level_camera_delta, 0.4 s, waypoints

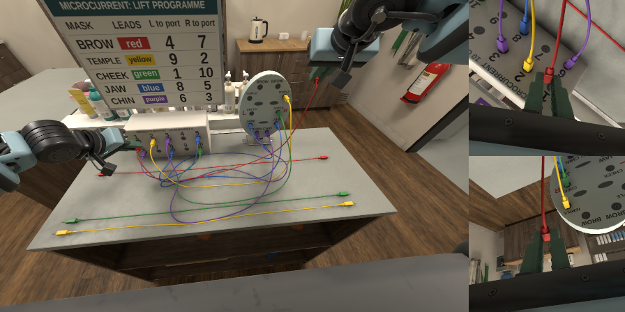R 213 159 432, 6 76 65, -100 1 8, 11. L -334 372 395, 23 70 68, -88 45 -17, 11. Base. Camera 487, 0 73 68, 100 0 0

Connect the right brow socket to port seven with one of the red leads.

R439504526500480500489 L515526506503509496489 B500500500
